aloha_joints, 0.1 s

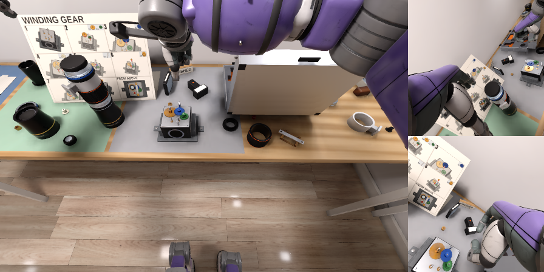R joints 112 11 -90 95 54 -87 85, 528 73 229, 1 0 -100, 100 -1 1, 8, tips 18 30 106, 18 63 107, 7 44 74, -10 40 66. L joints 118 78 -69 86 103 -83 -20, 479 425 374, 0 0 -100, -86 50 -1, 96, tips 15 12 123, 21 -106 124, 4 -106 125, -13 -107 122. Torso joints 468. Base. Head 0 57. Camera 135 3 523, 55 0 -84, 0 -100 0
[2.060, 1.363, -1.209, 1.493, 1.793, -1.441, -0.351, 1.00, 0.015, 0.012, 0.123, 0.021, -0.106, 0.124, 0.004, -0.106, 0.125, -0.013, -0.107, 0.122, 1.959, 0.200, -1.568, 1.655, 0.938, -1.512, 1.482, 0.09, 0.018, 0.030, 0.106, 0.018, 0.063, 0.107, 0.007, 0.044, 0.074, -0.010, 0.040, 0.066, 0.468, 0.000, 0.000, 0.000, 0.001, 0.996]

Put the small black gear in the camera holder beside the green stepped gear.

[2.061, 1.363, -1.208, 1.496, 1.792, -1.442, -0.349, 1.00, 0.015, 0.012, 0.123, 0.021, -0.106, 0.124, 0.004, -0.106, 0.125, -0.013, -0.107, 0.122, 1.956, 0.208, -1.564, 1.657, 0.943, -1.501, 1.472, 0.09, 0.018, 0.030, 0.106, 0.018, 0.062, 0.107, 0.006, 0.043, 0.074, -0.010, 0.040, 0.066, 0.468, 0.025, -0.024, 0.000, 0.002, 0.996]
